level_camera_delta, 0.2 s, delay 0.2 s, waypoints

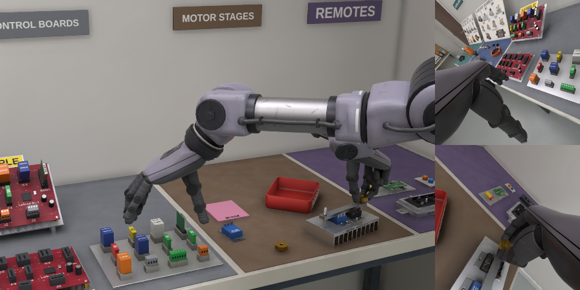R 331 546 1304, 0 100 -1, 78 0 62, 18, tips 14 30 125, 22 62 126, 5 63 125, -11 40 60, -27 38 55. L -73 447 969, 0 100 0, 99 0 -17, 96, tips 15 12 123, 26 -105 124, 5 -106 125, -16 -106 122, -40 -102 103. Base. Camera 1483, 1 32 95, 100 -2 0

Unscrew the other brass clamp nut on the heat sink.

R499500499501393500485t503520494i499488497m500493497r500501496l500501497 L500500500 B500500500
